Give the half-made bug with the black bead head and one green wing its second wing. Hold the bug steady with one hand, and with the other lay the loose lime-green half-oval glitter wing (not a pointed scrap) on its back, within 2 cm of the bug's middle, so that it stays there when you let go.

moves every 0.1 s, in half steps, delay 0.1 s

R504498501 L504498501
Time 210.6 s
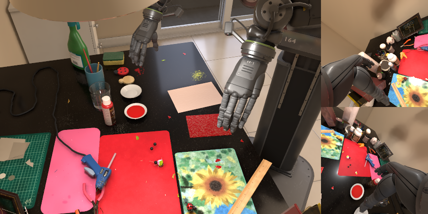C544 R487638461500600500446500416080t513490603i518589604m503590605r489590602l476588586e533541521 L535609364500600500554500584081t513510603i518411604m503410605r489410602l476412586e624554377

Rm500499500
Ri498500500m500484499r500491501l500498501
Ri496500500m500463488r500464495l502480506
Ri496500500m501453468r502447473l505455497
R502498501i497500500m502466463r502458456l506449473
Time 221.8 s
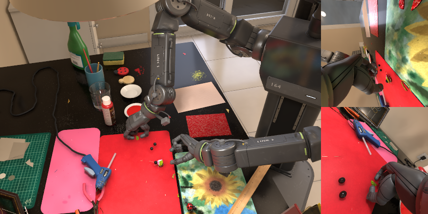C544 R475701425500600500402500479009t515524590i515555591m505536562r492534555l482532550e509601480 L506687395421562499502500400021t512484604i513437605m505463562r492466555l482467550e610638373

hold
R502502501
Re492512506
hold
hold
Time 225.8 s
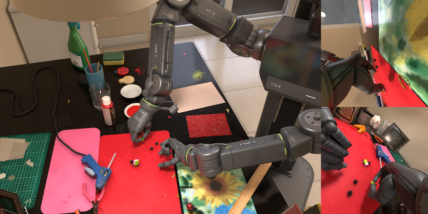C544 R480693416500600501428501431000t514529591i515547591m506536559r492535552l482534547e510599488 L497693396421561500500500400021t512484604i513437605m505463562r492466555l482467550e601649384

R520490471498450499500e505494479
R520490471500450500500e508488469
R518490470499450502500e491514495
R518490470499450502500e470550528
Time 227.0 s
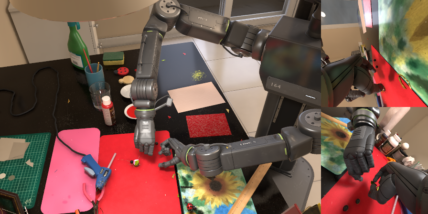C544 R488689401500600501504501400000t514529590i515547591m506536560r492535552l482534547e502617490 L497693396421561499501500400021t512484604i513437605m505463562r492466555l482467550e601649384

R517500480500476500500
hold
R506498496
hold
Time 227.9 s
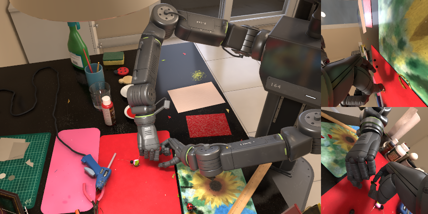C544 R491690397500600500520500402000t514529590i515547591m506536560r492535552l482534547e501620486 L497693396421561500500500400021t513484604i513437605m505463562r492466555l482467550e601649384

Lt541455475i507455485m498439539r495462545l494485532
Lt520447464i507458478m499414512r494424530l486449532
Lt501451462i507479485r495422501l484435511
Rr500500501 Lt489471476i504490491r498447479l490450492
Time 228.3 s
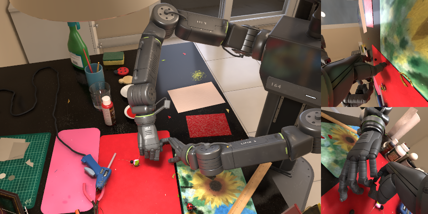C544 R491690397500600500520500402000t514529590i516547591m506536560r492535552l482534547e501620486 L497692396421561499500500400030t556441586i518391592m503407606r487431602l477451584e601648384

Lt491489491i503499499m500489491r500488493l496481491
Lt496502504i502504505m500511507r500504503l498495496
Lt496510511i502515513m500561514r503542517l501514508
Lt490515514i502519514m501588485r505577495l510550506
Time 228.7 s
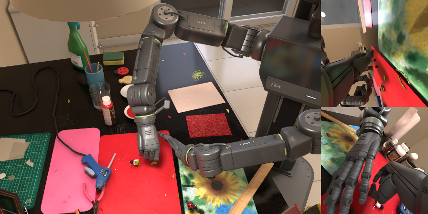C544 R491690397500600500520500402000t514530590i516546591m506536560r492535553l482534548e501620486 L497693396421561500500500400022t547414564i523383585m503377591r485385589l466403577e601649384

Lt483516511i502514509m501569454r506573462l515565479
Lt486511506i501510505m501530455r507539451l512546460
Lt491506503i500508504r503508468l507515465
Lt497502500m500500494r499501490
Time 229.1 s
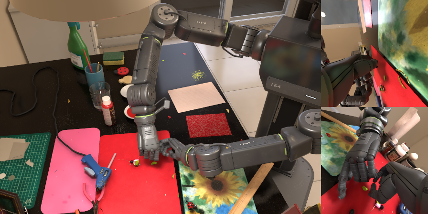C544 R491690397500600500520500402000t514530590i516546591m506536560r492535553l482534548e501620486 L497693396421561500500500400000t531431579i525402599m504466562r493468563l479469562e601649384

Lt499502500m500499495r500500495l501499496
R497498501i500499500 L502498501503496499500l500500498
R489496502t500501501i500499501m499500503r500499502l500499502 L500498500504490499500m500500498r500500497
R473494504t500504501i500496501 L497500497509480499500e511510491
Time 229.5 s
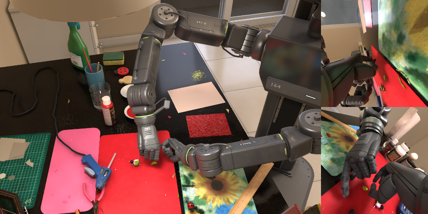C544 R491690397500600500520500402000t514530590i516546591m506536560r492535553l482534548e501620486 L497693396421561499501500400000t528434579i524408602m505466554r492468550l482468546e601649384

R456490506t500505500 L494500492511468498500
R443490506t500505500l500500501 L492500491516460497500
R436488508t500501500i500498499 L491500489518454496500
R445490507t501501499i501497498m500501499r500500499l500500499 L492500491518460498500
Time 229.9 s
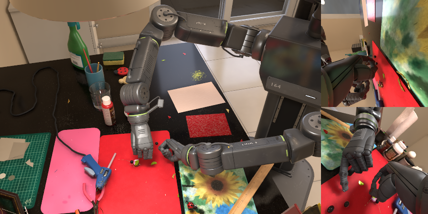C544 R485689397500600500520500402000t514534591i516544593m505536562r492534555l482533550e500622486 L496693395423563492515505401000t528435579i524408602m505466554r492468549l481469546e603649382

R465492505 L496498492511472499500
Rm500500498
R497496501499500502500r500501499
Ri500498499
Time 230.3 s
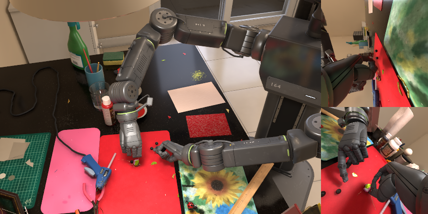C544 R477688398500600500520500402000t515534590i516543592m505537561r492534554l482533549e500624485 L494693393426565483533512406000t528435579i524408602m505466554r492468549l481469546e605648380

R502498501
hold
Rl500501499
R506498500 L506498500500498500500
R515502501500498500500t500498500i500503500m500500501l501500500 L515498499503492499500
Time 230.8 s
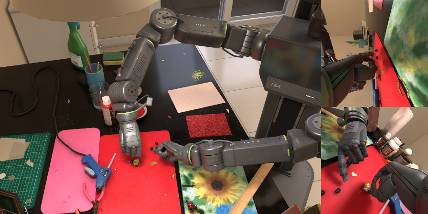C544 R477688398500600500520500402000t515533590i516543592m505536560r492534553l482533548e500624485 L494693393426565482533512407000t528435579i524408602m505466554r492468549l481469546e605648379

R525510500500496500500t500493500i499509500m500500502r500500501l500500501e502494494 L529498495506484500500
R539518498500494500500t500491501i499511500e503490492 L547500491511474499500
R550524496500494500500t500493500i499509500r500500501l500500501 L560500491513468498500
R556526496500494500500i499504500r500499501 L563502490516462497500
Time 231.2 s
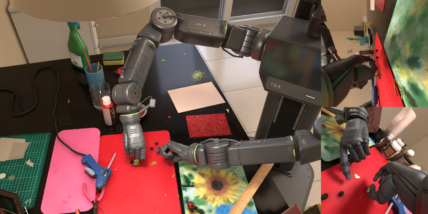C544 R481690398500600500523500403005t515526591i515552592m505536562r492534554l482533549e500623485 L499694392428566478542515411000t528435579i524408602m505466554r492468549l481469546e608645375

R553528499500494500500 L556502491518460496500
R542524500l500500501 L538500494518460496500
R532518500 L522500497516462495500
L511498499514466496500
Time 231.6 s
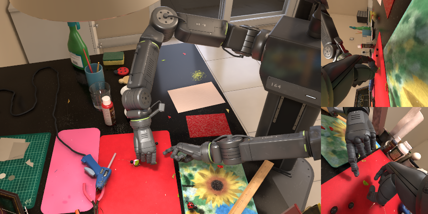C544 R488694397500600500525500403008t515524590i515555592m505536562r492534555l482533550e500622485 L506694390435570469560522423000t528435579i524408602m505466554r492468549l481469546e613635370

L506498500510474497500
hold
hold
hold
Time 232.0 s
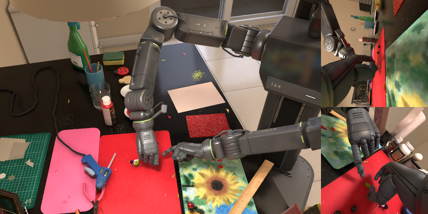C544 R490695397500600500525500403008t515524590i515555592m505536562r492534555l482533550e500622485 L507694390441573465571525434000t528435579i524408602m505466554r492468549l481469546e612629373

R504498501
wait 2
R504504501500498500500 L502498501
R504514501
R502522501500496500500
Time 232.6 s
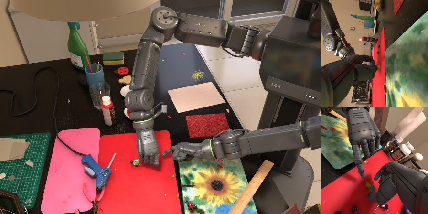C544 R490696397500600500526500403008t515524590i515555592m505536562r492534555l482533550e500622485 L507694390441573465571525434000t528435579i524408602m505466554r492468549l481469546e611629373

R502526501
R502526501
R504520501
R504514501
